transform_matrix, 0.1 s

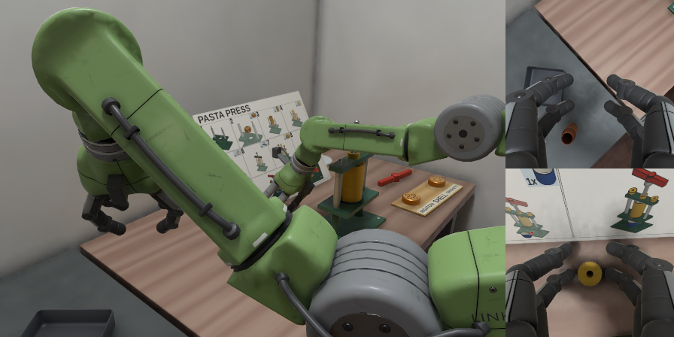R 703 -211 25, 47 -3 -88, -7 -100 0, 38, tips 18 -27 147, 18 27 147, -18 27 147, -18 -28 147. L 543 270 260, 38 -34 -86, -67 -74 0, 38, tips 18 27 147, 18 -27 146, -18 -27 146, -18 27 146. Base. Camera 113 515 522, 63 -67 -39, -73 -68 0
right matrix: 0.880 -0.070 0.471 0.703 -0.062 -0.998 -0.033 -0.211 0.472 -0.001 -0.882 0.025; gripper: 0.038; thumb: 0.018 -0.027 0.147; index: 0.018 0.027 0.147; middle: -0.018 0.027 0.147; ring: -0.018 -0.028 0.147
left matrix: 0.636 -0.670 0.383 0.543 -0.575 -0.743 -0.344 0.270 0.515 -0.002 -0.857 0.260; gripper: 0.038; thumb: 0.018 0.027 0.147; index: 0.018 -0.027 0.146; middle: -0.018 -0.027 0.146; ring: -0.018 0.027 0.146
base: 0.000 0.000 0.000

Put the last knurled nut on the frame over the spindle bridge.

right matrix: 0.880 -0.070 0.470 0.703 -0.063 -0.998 -0.032 -0.211 0.471 -0.001 -0.882 0.025; gripper: 0.029; thumb: 0.018 -0.021 0.147; index: 0.018 0.021 0.147; middle: -0.018 0.022 0.147; ring: -0.018 -0.023 0.147
left matrix: 0.636 -0.670 0.383 0.543 -0.575 -0.743 -0.343 0.270 0.514 -0.002 -0.858 0.260; gripper: 0.039; index: 0.018 -0.027 0.147; middle: -0.018 -0.027 0.147; ring: -0.018 0.027 0.147
